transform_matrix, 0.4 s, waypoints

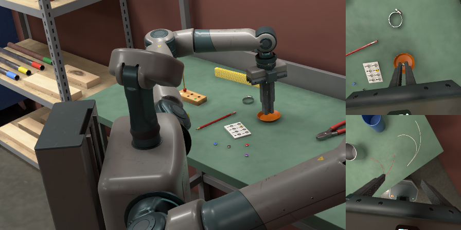R 565 88 179, 0 0 -100, 0 -100 0, 128. L 387 670 36, 0 0 -100, 93 36 0, 11. Camera 211 -1080 992, -8 88 -47, 99 2 -11
right matrix: 1.000 0.000 -0.002 0.565 0.000 -1.000 -0.002 0.088 -0.002 0.002 -1.000 0.179; gripper: 0.128
left matrix: -0.356 0.935 -0.004 0.387 0.935 0.356 -0.004 0.670 -0.003 -0.005 -1.000 0.036; gripper: 0.011

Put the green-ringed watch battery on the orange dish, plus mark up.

right matrix: 1.000 0.000 -0.001 0.565 0.000 -1.000 -0.001 0.088 -0.001 0.001 -1.000 0.179
left matrix: -0.355 0.935 -0.001 0.387 0.935 0.355 -0.001 0.671 -0.001 -0.001 -1.000 0.025; gripper: 0.008
